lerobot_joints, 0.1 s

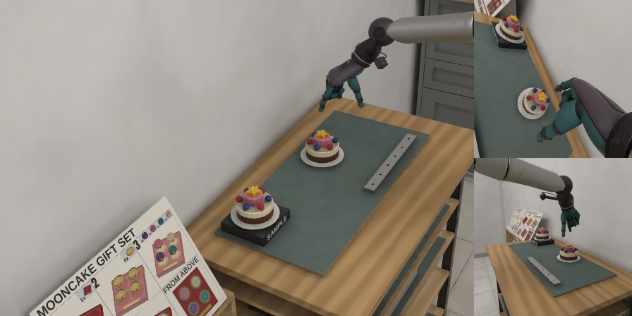R joints 38 69 69 68 -40 48 -39, 697 34 172, 1 0 -100, 62 78 0, 68, tips 15 -10 124, 15 103 124, 6 43 74, -10 42 63, -21 39 59. Torso joints 698. Camera -394 1334 1191, 63 -52 -57, -68 -73 -8
{"j1.pos": 37.8, "j2.pos": 68.7, "j3.pos": 68.7, "j4.pos": 67.5, "j5.pos": -39.6, "j6.pos": 48.3, "j7.pos": -38.6, "grip.pos": 71, "thumb_x.pos": 15.0, "thumb_y.pos": -10.0, "thumb_z.pos": 123.6, "index_x.pos": 15.4, "index_y.pos": 103.1, "index_z.pos": 124.4, "middle_x.pos": 6.4, "middle_y.pos": 43.5, "middle_z.pos": 73.7, "ring_x.pos": -9.8, "ring_y.pos": 42.3, "ring_z.pos": 63.2, "little_x.pos": -21.0, "little_y.pos": 39.0, "little_z.pos": 58.7, "t1.pos": 698.4}

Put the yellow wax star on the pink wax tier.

{"j1.pos": 44.0, "j2.pos": 66.2, "j3.pos": 70.6, "j4.pos": 72.1, "j5.pos": -37.8, "j6.pos": 49.7, "j7.pos": -40.3, "grip.pos": 75, "thumb_x.pos": 15.1, "thumb_y.pos": -12.4, "thumb_z.pos": 123.1, "index_x.pos": 15.4, "index_y.pos": 106.2, "index_z.pos": 123.5, "middle_x.pos": 6.4, "middle_y.pos": 43.7, "middle_z.pos": 73.9, "ring_x.pos": -9.8, "ring_y.pos": 41.7, "ring_z.pos": 64.3, "little_x.pos": -20.7, "little_y.pos": 39.1, "little_z.pos": 58.9, "t1.pos": 698.3}
